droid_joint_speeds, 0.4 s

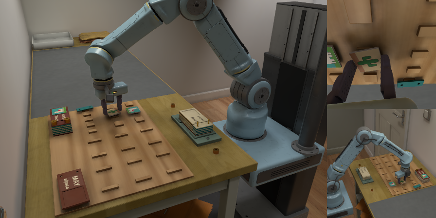R joints -2 33 -21 96 -3 62 38, 574 -110 813, 1 0 -100, 98 20 1, 43. Torso joints 334. Camera 714 749 1247, -34 -83 -45, -92 38 -1

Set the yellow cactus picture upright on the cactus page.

[-0.22, -0.36, -0.09, 0.30, -0.12, 0.05, 0.22, 0.45, 0.000]
